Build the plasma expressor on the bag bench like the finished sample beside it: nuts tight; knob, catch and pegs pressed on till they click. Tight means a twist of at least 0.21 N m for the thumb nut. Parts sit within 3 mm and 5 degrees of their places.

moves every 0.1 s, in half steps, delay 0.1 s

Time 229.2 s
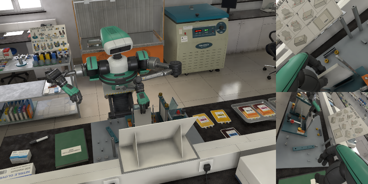C532 R387721579500600500595500469027t515526624i524567625m507567625r490540566l479539559e328708649 L497753589507600502471500596003t515465624i523447626m506446625r490457556l478458551e561704656

L517512423554500512500
L511510445542502510500
L505494473522502505500e474492477
L501478494
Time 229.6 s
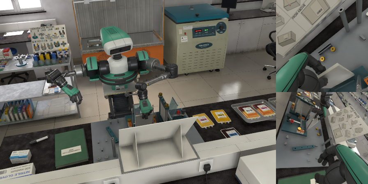C532 R387721578500600500595501469027t515526624i524567625m507567625r490540566l479539559e328708649 L500754577500594534473468591003t515464624i524447626m506446625r490457556l478458551e552704647

L500480500t504480493
L499498502
L501508498
hold
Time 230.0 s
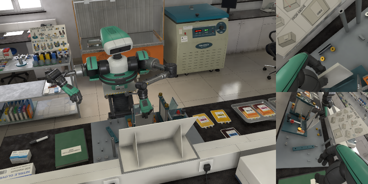C532 R387721579500600500595500469027t515526624i524567625m507567625r490540566l479539559e328708649 L500751577500594535473467590003t515464624i524447626m506446625r490457556l478458551e550703646

hold
L501498503
hold
L499502502504500502500
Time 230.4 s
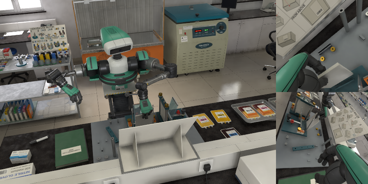C532 R387721578500600500595500469027t515526624i524567625m507567625r490540566l479539559e328708649 L500752577500594534473467590003t515464624i524447626m506446625r490457556l478458551e550703646

L499510502511504506500
L499514502514506507500
L500512500
L500506500
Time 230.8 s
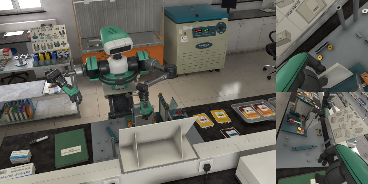C532 R387721578500600500595500469027t515526624i524567625m507567625r490540566l479539559e328708649 L500754577498591541476460589003t515464624i524447626m506446625r490457556l478458551e550704645

L500504500
L497500510492500498500
L494496524481500497500
L493490539470500493500
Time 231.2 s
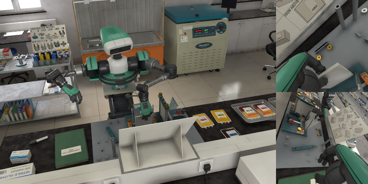C532 R387721578500600500595500469027t515526624i524567625m507567625r490540566l479539559e328708649 L499755578498593538476463590003t515464624i524447626m506446625r490457556l478458551e550705645

L490492549466498491500
L488496553464498490500e536494539
L488502550468500492500e533494537
L490504540475500496500
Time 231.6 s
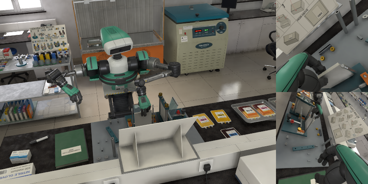C532 R387721578500600500595500469027t515526624i524567625m507567625r490540566l479539559e328708649 L498754587504599515474486596003t515464624i524447626m506446625r490457556l478458551e558704653

L493504526483500498500
L497506514492500498500
hold
hold
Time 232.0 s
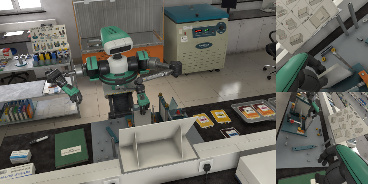C532 R387721578500600500595500469027t515526624i524567625m507567625r490540566l479539559e328708649 L497755591505600504474498597003t515464624i524447626m506446625r490457556l478458551e561704657

hold
Lt502490497i499505498m500504499
L499502502t501500500i500501500m500501500
Lt500501500i500499500m500499500
Lt500501500i500498500m500498500
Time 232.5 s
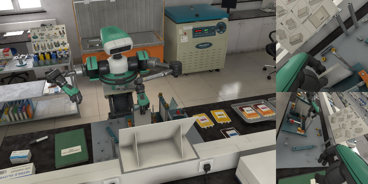C532 R387721578500600500595500469027t515526624i524567625m507567625r490540566l479539559e328708649 L497755591506600504474497597005t515466625i524446626m507446626r490457556l478458551e561704657

Lt500501500i500497500m500497500
L500502500t500502500i500497500m500497500
Lt500507500i499490500m500491500r500500503l500502503
Li500490500m500491500r500501504
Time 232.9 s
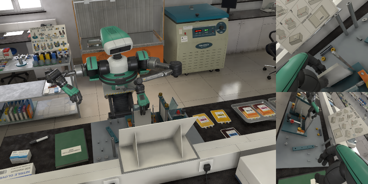C532 R387721578500600500595500469027t515526624i524567625m507567625r490540566l479539559e328708649 L497756591506600505474497597010t515468625i524443626m506442626r490457556l478458551e561704657

Lt500504500r500503504l501502506
Lr500502505l500500504
Lr500500504l500500502
Lt500495499i500505499m500503499r500500505l500501504
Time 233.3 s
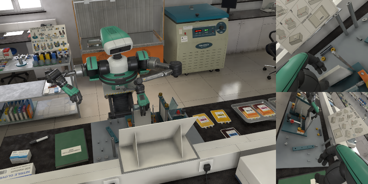C532 R387721578500600500595500469027t515526624i524567625m507567625r490540566l479539559e328708649 L497756591506600505474497597024t515473625i524434626m506434626r490460562l478460556e561704657

Lt500493499i500508499m500506499l501501503
Lt500494500m500506500
L500498500t500496500i500505500m500505500
Lt500497500i500504500m500505500
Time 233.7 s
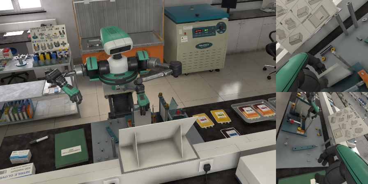C532 R387721578500600500595500469027t515526624i524567625m507567625r490540566l479539559e328708649 L497756591506600505474497597012t515467624i524441625m506440625r490460566l479461559e561704657

Lt500496500i500505500m500505500
Lt500496500i500505500m500505500
Lt500501500m500505500
Lt501494498i499502499m500502499
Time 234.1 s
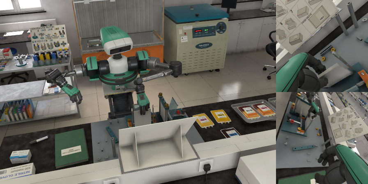C532 R387721578500600500595500469027t515526624i524567625m507567625r490540566l479539559e328708649 L497756591506600505474497597005t515465625i524445626m507444626r490460566l479461559e561704657

Lt502486495i498504498m499504497r500500497l500500498
Lt502480493i498506497m499505496
Lt502482494m499507496r500500497l501500497
Li498508497m499508496r500500497l501499497
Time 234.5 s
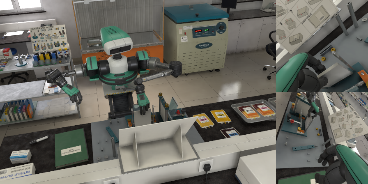C532 R387721578500600500595500469027t515526624i524567625m507567625r490540566l479539559e328708649 L497756591506600505474497597003t515463624i523445625m506445625r490460564l479461558e561704657

Lr500500497
Lm500508496r500500497l500500498
Lt502484494r500500497l500500498
L503498499
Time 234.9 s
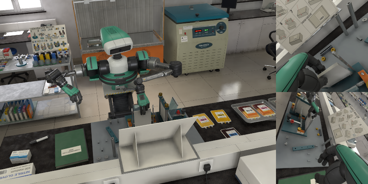C532 R387721578500600500595500469027t515526624i524567625m507567625r490540566l479539559e328708649 L497756591506600505474497597003t515463624i523445625m506445625r490460560l479460555e561704657

L502496496503500499500r500499497l500499498
L503496495504500500500
L502496492506500501500
L502498492r499499499l500499499
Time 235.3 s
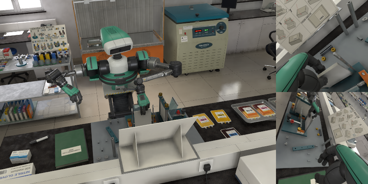C532 R387721578500600500595500469027t515526624i524567625m507567625r490540566l479539559e328708649 L497755590506600507474495597003t515463624i523445625m507445625r490459557l479459552e561704656

hold
L501500498502500501500
L500502500r500498499
Lt501491497i500505498m499505498r500499500
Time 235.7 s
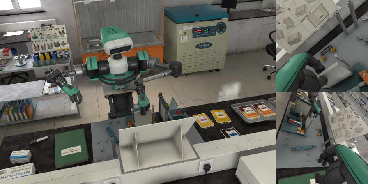C532 R387721578500600500595500469027t515526624i524567625m507567625r490540566l479539559e328708649 L497756589505599509474493596003t515463624i523445625m507445625r490459557l478459552e560704656

Lt500499500i500501500m500501500r500501500
Lt500501500i500499500m500499500
Lt500501500i499498500m500498500r500501500
Lt500501500i499497500m500497500
Lt500502500i500497500m500497500
Lt500508500i500491500m500492500r500500503l500501501
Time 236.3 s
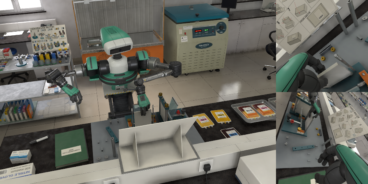C532 R387721578500600500595500469027t515526624i524567625m507567625r490540566l479539559e328708649 L497756590505599509475493596008t514465624i523443626m507442625r490459557l478458551e560704656

Lt500507500i501492500m500492500r500501504l500500503
Lr500499505l500501503
Lr500500505l501503504
Lr500500504l501502504
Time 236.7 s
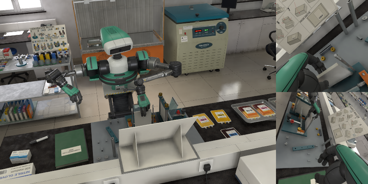C532 R387721578500600500595500469027t515526624i524567625m507567625r490540566l479539559e328708649 L497756590505599509475493596023t514472624i523435626m507434625r490459560l478459554e560704656

Lt501500500r500501503
Lr500500502
Lr500500502l500500502
hold
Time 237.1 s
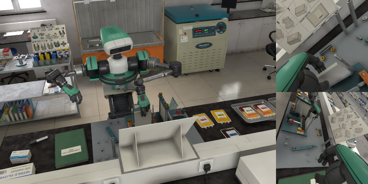C532 R387721578500600500595500469027t515526624i524567625m507567625r490540566l479539559e328708649 L497756590505599509475493596024t515473624i523434626m507433625r490460565l479461558e560704656

hold
hold
R523504485500502500500t500496500i500505500m500505500 L502476501
R549510471500504500500 L502452501
